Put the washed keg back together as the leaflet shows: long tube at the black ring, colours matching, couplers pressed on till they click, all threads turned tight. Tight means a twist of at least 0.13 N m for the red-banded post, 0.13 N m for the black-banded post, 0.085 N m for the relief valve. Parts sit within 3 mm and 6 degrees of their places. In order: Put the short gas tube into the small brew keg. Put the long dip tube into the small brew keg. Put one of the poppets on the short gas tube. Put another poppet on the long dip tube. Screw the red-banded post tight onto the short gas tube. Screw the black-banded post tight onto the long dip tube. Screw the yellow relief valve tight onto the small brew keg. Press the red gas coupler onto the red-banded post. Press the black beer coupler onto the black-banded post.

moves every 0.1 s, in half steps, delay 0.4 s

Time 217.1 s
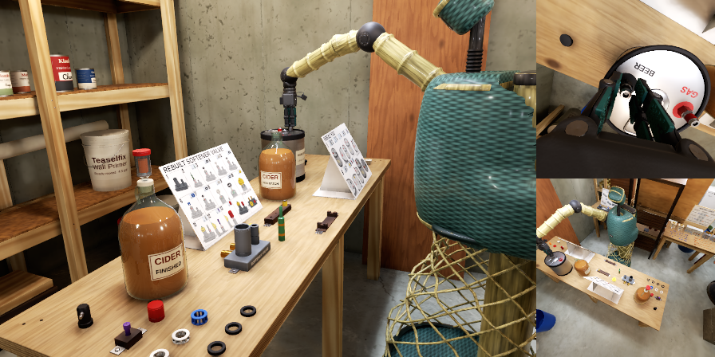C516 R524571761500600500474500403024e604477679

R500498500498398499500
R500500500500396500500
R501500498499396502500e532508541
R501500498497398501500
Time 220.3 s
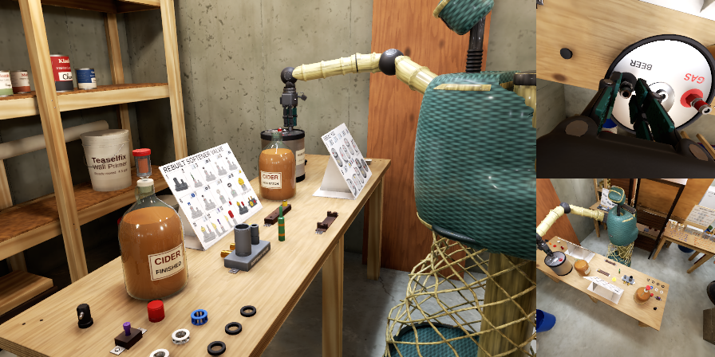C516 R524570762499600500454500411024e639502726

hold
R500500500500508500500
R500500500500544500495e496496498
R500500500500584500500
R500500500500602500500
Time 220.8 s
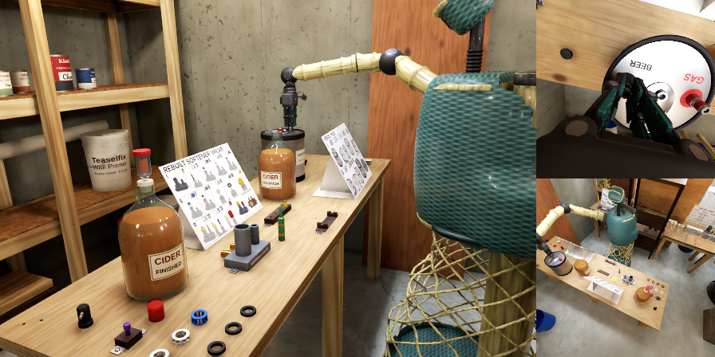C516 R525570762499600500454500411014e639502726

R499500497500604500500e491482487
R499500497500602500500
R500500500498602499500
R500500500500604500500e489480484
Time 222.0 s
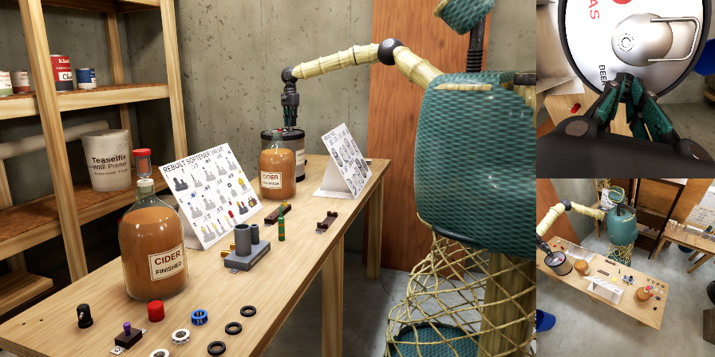C516 R525570762498600500434499575013e635490717

R500500500500604500500e482482472
R500500500500604500500
R500500500500602500500
R500500500500602500500
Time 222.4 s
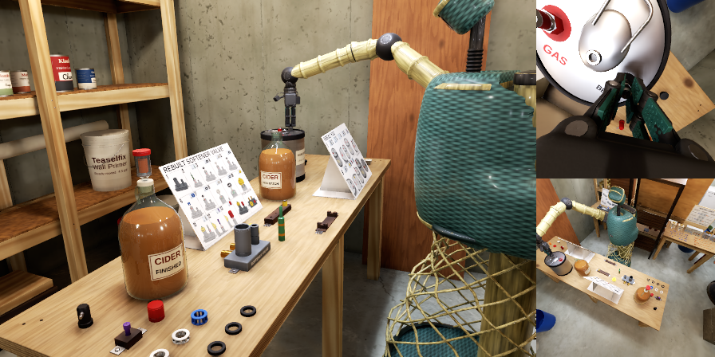C516 R525570762498600500508500600013e631485712

R500500500500604500500e475484469
R500500500500604500500
R500500500500604500500
R500500500500604500500
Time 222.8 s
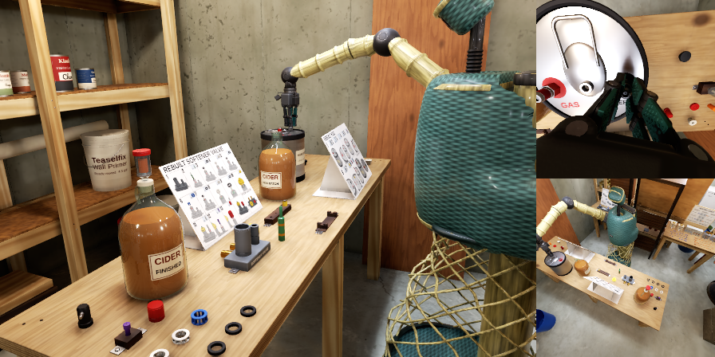C516 R524571762498600501577501564013e626481705

R500500500501604498500e470492465
R500498500501602498500
R500498500500602500500
R500498500500604500500
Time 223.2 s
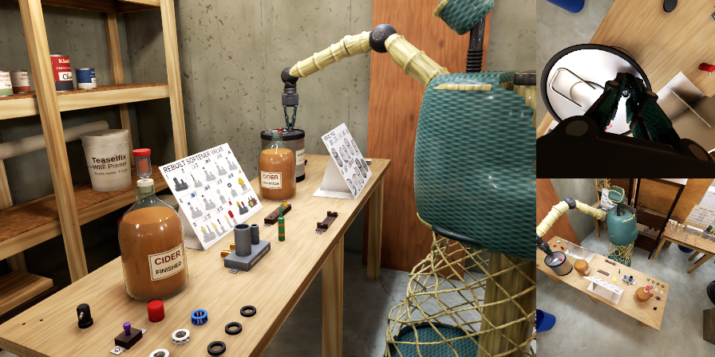C516 R524571761499600501599502489013e620478697

R500498500501604498500
R500498500501602498500
R502498501500602500500e469504466
R502498501500604500500
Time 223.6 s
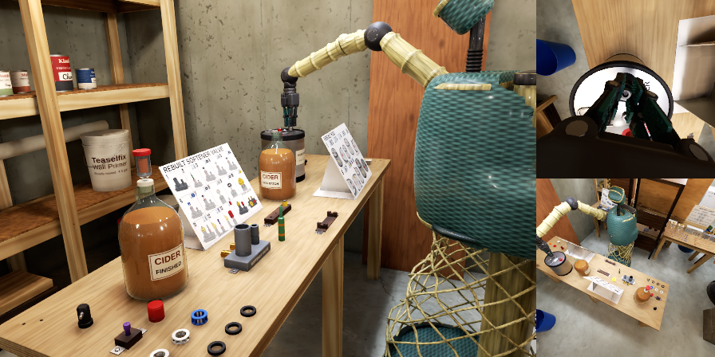C516 R524571761499600500562501421013e614476689

R502498501501596498511
R500498500501560498500
hold
hold
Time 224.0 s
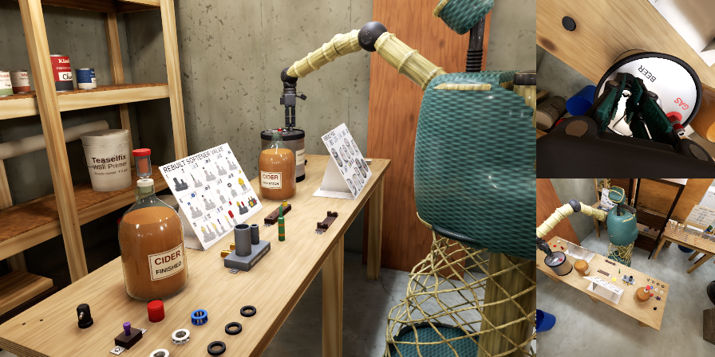C516 R524571761499600500487500401013e606477681

R502500501500492500500
R501500498500456500500e519494517
R501500498500416500500
R500500500500398500500
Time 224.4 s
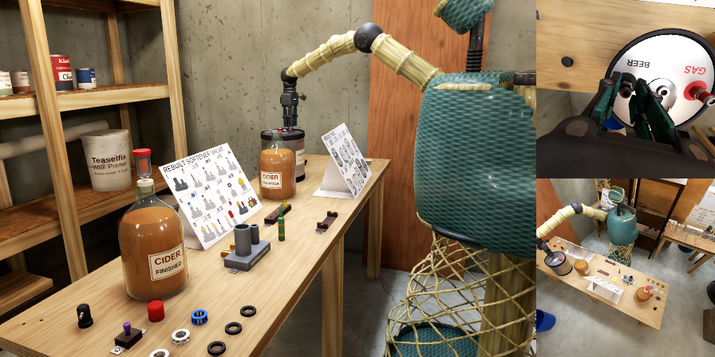C516 R524570761499600500443500418024e601478676

R500500500500396500500
R499498497500396500500e536494538
R499498497500396500500
R502498501500398500500
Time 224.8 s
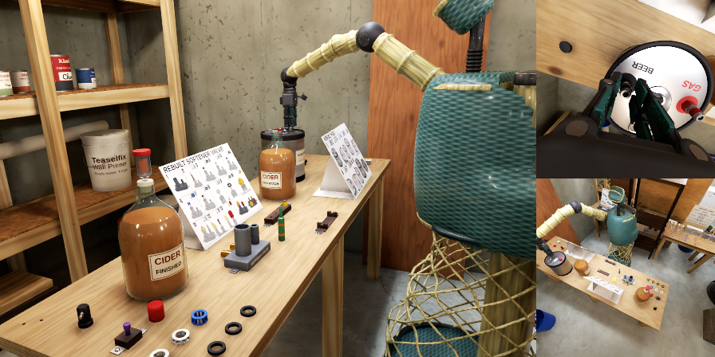C516 R524571761500600500464500407024e605477680

R500500500500398500500
R498500499500396500500e537506541
R499500497500396500500
R502500501500398500500
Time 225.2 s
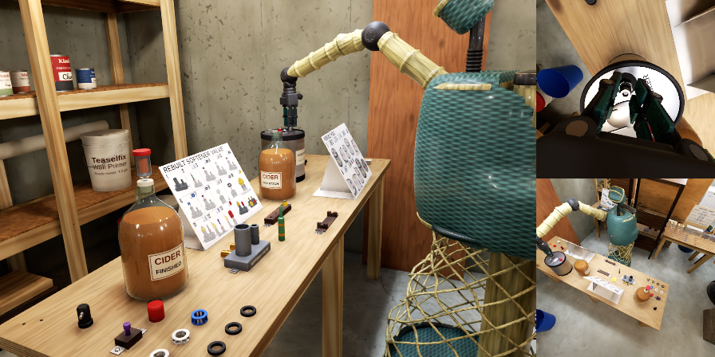C516 R524571761500600501543501410024e612476688

R500500500500398500500
R499500497500396500500
R499500497500396500500e530518540
R500498500500398500500
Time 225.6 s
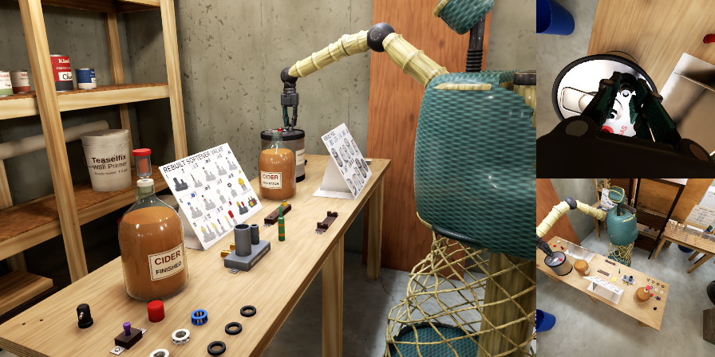C516 R524571761500600501595501468024e619477696

R502498501500398500500
R501500498500396500500
R499500497500396500500
R500500500500398500500e518528532
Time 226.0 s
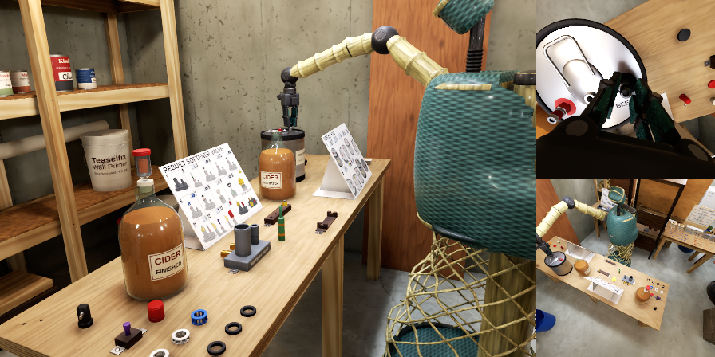C516 R524571761499600501584500554024e625480704

R500500500500398500500
R500500500500396500500
R499498497501396498500
R499498497500398500500e513526525
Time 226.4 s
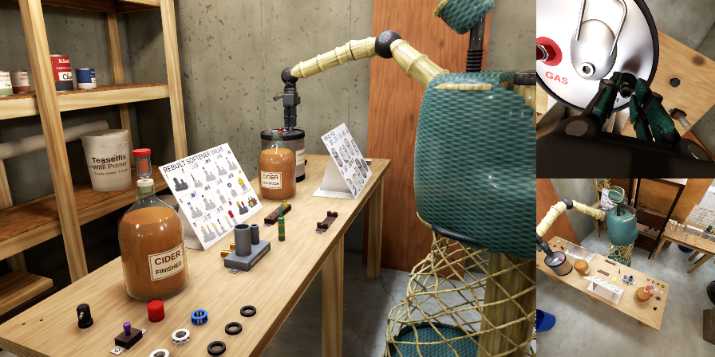C516 R525570761498600501520500598024e631484710

R499500497500398500500
R501502503500396500500
R498500499500396500500e511526520
R499500497500398500500
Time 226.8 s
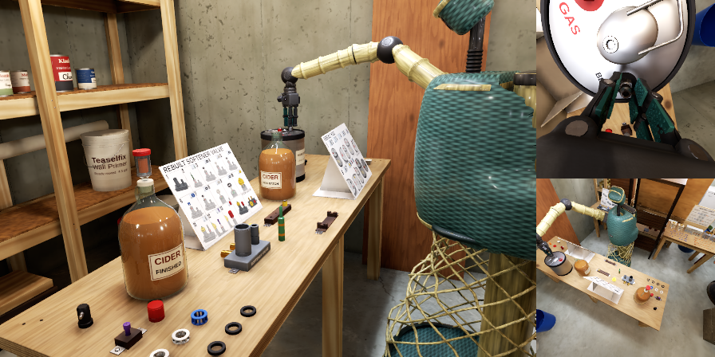C516 R525570762499600500452499588024e634490716

R501498498500398500500
R501500498500396500500e508524517
R500500500500396500500
R500500500500396500500
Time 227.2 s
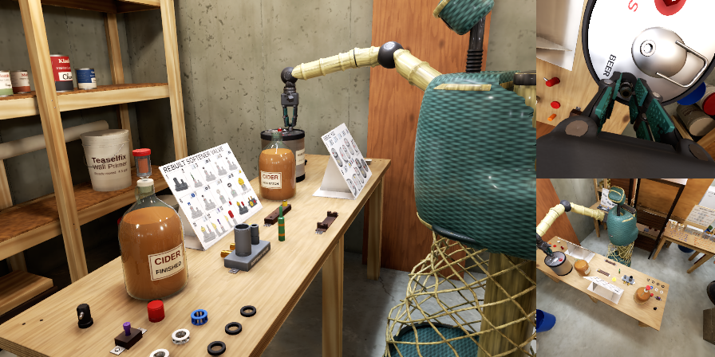C516 R525570762499600500404499527024e637495721

R499498497500404500500e505520513
R499500497500442500500
R500500500500480500500
hold
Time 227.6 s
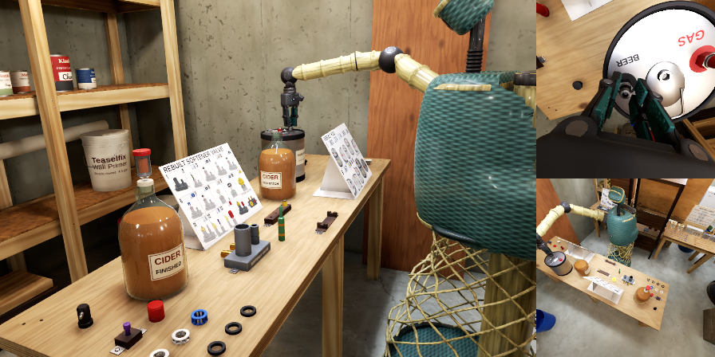C516 R525570762500600500419500442024e639500724

hold
hold
R500502500500502500485
hold
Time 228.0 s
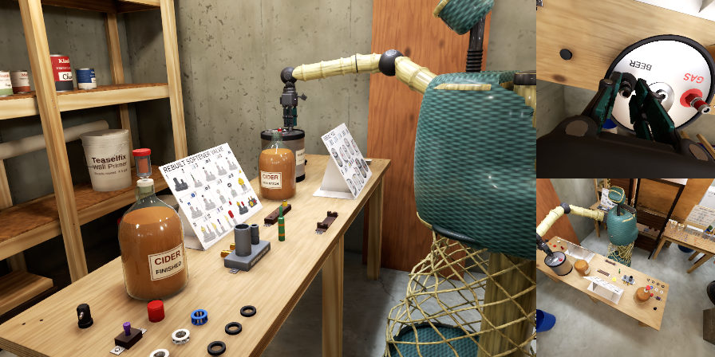C516 R525570762500600500454500411024e639503726

hold
hold
R501498498502506501500
R501498498500544500495
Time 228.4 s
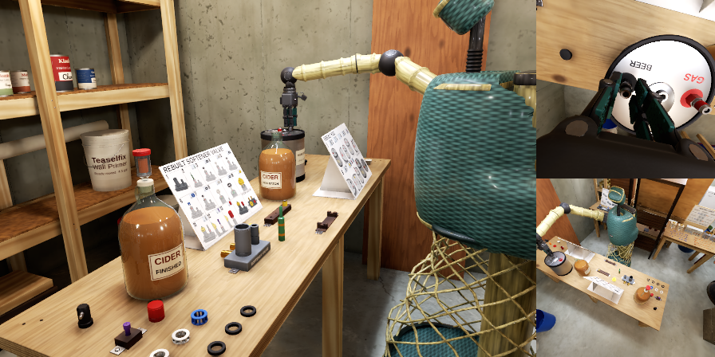C516 R525571762500600500454500411024e639503726

R501500498501584498500
R501500498501600498500e491482487
R501500498501604498500
R501500498501604498500
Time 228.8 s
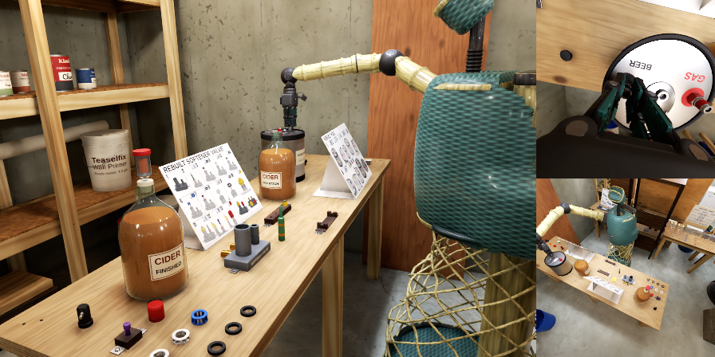C516 R525571762499600500448500415013e640503726

R501500498501604498500e489480484
R501500498501604498500
R501500498501604498500
R501500498501604498500
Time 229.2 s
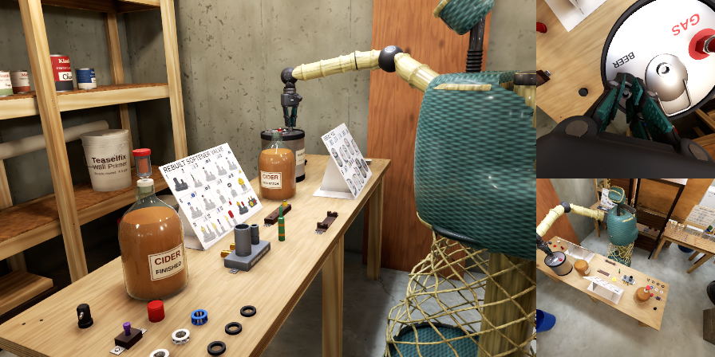C516 R525571762499600500403499475013e638499723

R501500498500604500500e488480484
R501500498500604500500
R501500498498604499500
R501500498499602497500
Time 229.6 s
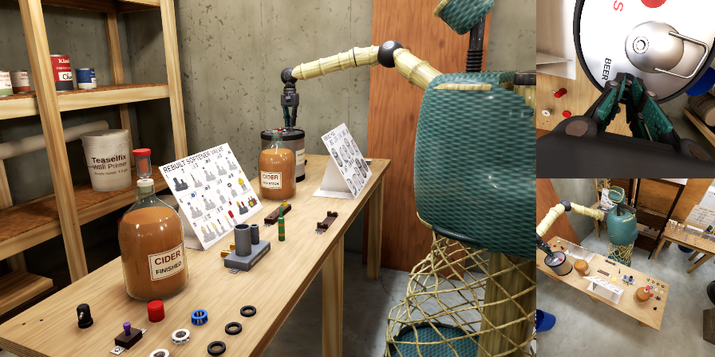C516 R525571762499600500415499552013e636494720

R501498498499602497500e482482477
R501498498501604498500
R501498498501604498500
R501498498501604498500
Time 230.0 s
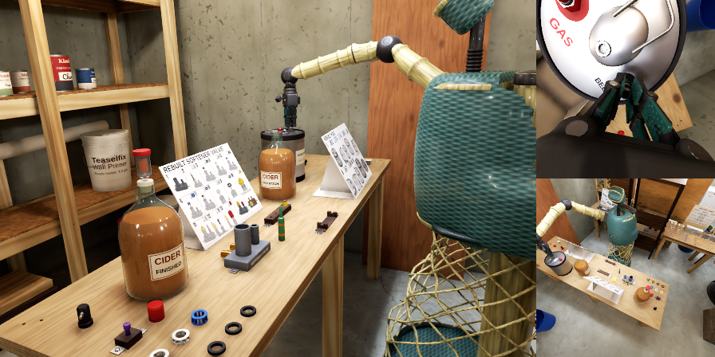C516 R525571762499600500478500598013e633488715

R501498498501604498500e478482470
R501498498500602500500
R500498500500602500500
R500498500499604497500
